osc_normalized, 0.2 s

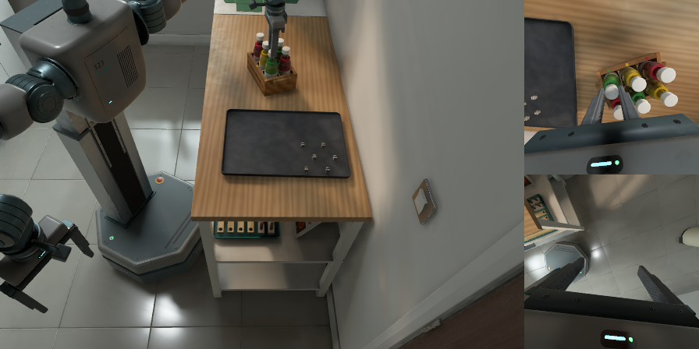R 415 -550 1151, 0 0 -100, 0 -100 0, 128. L 399 551 1056, 0 0 -100, -64 77 0, 32. Base. Camera 903 -629 1941, -24 54 -80, 89 45 4

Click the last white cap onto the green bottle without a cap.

[0.000, 0.000, 0.000, 0.000, 0.000, 0.000, -1.00, 0.001, 0.002, -0.011, 0.000, 0.000, 0.000, 0.27, 0.000, 0.000, 0.000]
